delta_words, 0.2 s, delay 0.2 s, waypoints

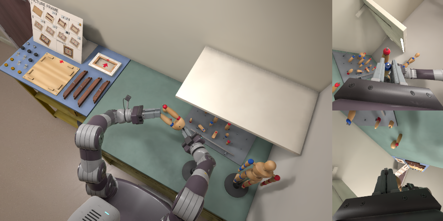R 97 1084 427, -36 37 85, -69 52 -51, 7. L -34 1009 484, 99 -12 5, -2 -57 -82, 20. Base. Camera 1284, 0 90 44, 100 0 0

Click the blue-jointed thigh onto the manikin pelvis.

R left 4 up 4 away 2 tipaway 1 tipleft 1 close 7 L right 6 down 2 near 2 tipaway 0 close 20 B500500500
